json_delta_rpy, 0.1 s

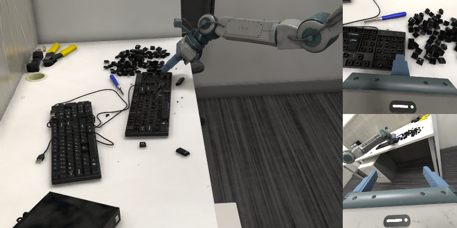R 546 -344 953, 43 85 -30, 76 -52 -39, 110. L 865 317 784, 61 41 -68, 56 -83 0, 0. Camera -179 1708 1519, 53 -71 -46, -82 -58 -4

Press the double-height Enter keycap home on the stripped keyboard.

{"right": {"position": {"x": 0.5, "y": 0.2, "z": -0.3}}, "left": {"position": {"x": -0.8, "y": 1.0, "z": 6.6}, "rotation": {"roll": 0.0, "pitch": -0.5, "yaw": 0.3}}}
